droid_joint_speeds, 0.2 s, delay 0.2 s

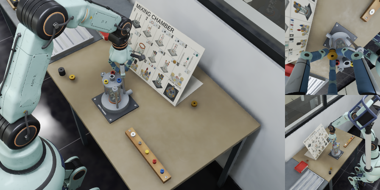R joints -13 17 108 -3 45 -167, 425 104 191, 0 0 -100, -100 -4 0, 21, tips 0 -19 146, 16 9 146, -16 10 146. Torso joints 219. Base. Camera -9 -684 1235, 33 49 -81, 82 -57 -1

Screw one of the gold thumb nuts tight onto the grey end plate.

[0.00, -0.01, 0.01, 0.00, -0.01, 1.01, 0.96, 0.000, 0.000, 0.000, 0.000, 0.000, 0.000, 0.000, 0.000, 0.000, 0.000, 0.000, 0.000, 0.00]
